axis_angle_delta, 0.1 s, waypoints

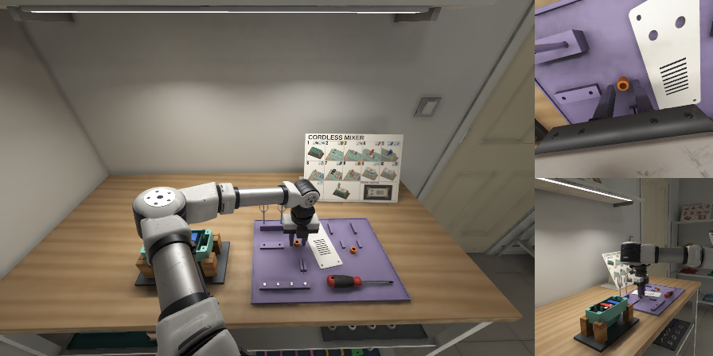R 650 -227 33, 0 1 -100, -22 -98 -1, 32. Base. Camera 255 -21 636, 78 -19 -60, -24 -97 0

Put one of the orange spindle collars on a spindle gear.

position: 0.0 0.0 -0.3; rotation: -0.27 -0.96 0.06 0.5; gripper: 0.0
base: 0.0 0.0 0.0
